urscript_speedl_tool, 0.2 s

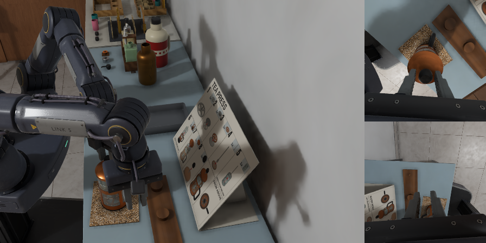R -94 613 480, 0 100 0, -94 0 -33, 20. L -208 724 717, 0 100 1, 80 1 -60, 37. Base. Camera 912, 1 63 78, 100 -1 0

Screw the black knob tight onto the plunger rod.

speedl(in_tool([0.000, 0.000, 0.000, 0.00, 0.00, 0.00]), a=5) # right
rq_move(208) # right
speedl(in_tool([0.000, 0.001, -0.003, -0.01, 0.01, -0.01]), a=5) # left
rq_move(254) # left
set_base([0.000, 0.000, 0.00])
